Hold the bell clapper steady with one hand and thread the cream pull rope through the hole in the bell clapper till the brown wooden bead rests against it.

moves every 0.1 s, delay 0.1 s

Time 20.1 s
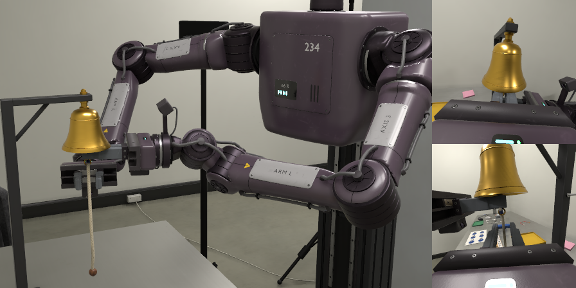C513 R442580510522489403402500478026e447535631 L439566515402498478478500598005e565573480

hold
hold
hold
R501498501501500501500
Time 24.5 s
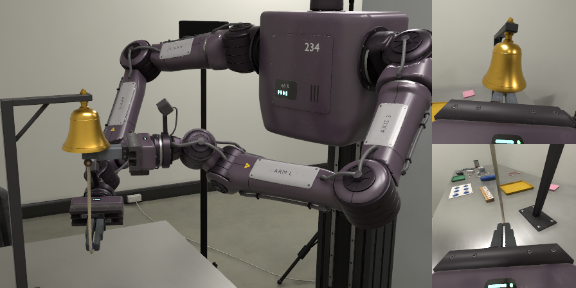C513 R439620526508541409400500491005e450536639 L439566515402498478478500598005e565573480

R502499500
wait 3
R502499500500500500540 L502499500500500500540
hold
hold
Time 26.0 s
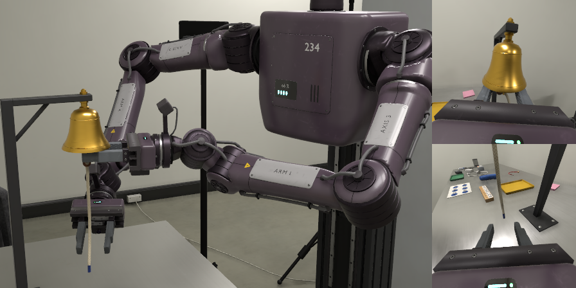C513 R439620526508541409400500491045e450536639 L439566515402499478478500598045e565573480

R501496506 L507499501
R500492516 L516499503
R500484527 L527499505e512500493
R501474534 L536500507e516501492
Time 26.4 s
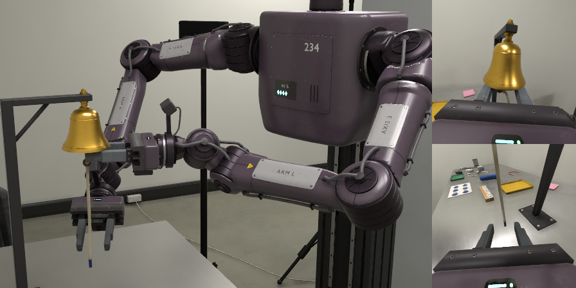C513 R438618530508541409400500491045e453533646 L443566516402499478478500598045e569573479

R500468535 L539499507e518504494
R500466531 L538500507e518505496
R500470524 L531500505
R500477517 L523500503
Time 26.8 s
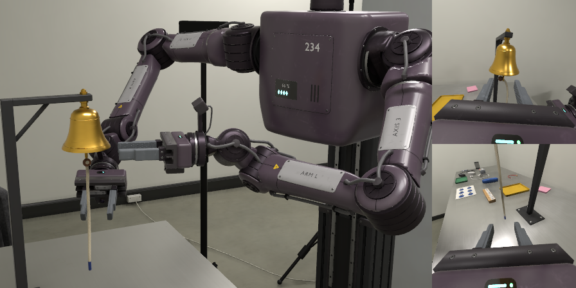C513 R437605545507541409400500492045e464527662 L459566519402499478478500598045e577575477

R500487510 L513500502
hold
hold
hold
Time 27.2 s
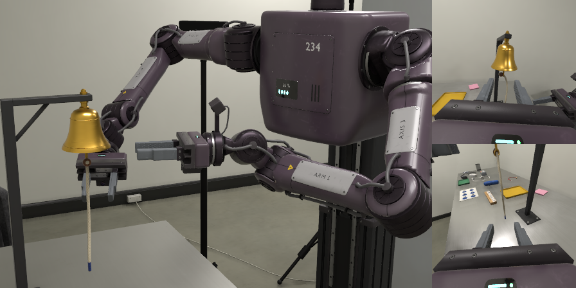C513 R437600548508541409400500491045e467526665 L463566520402499478478500598045e578575477

hold
L503499500
hold
hold
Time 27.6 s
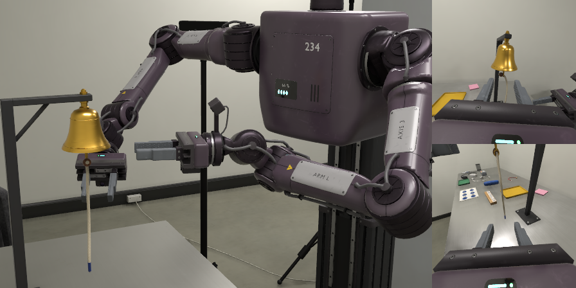C513 R437600548508541409400500491045e467526665 L463566520402499478478500598045e578575477

R501499500
hold
hold
hold
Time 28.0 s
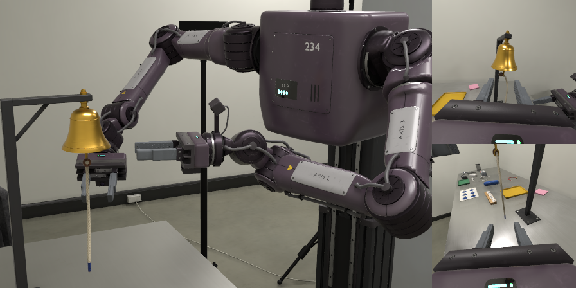C513 R437600548508541409400500491045e467526665 L463566520402499478478500598045e578575477

hold
hold
hold
hold
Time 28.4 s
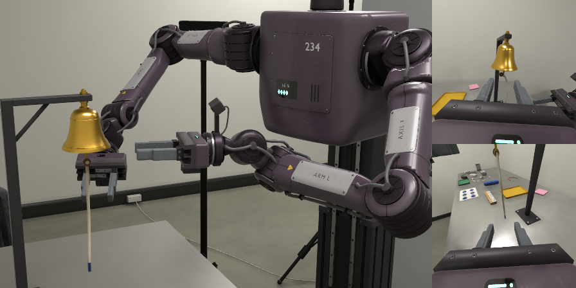C513 R437600548508541409400500491045e467526665 L463566520402499478478500598045e578575477

hold
hold
hold
hold
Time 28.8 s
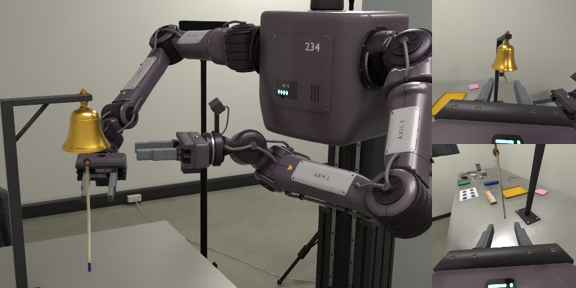C513 R437600548508541409400500491045e467526665 L463566520402499478478500598045e578575477

done
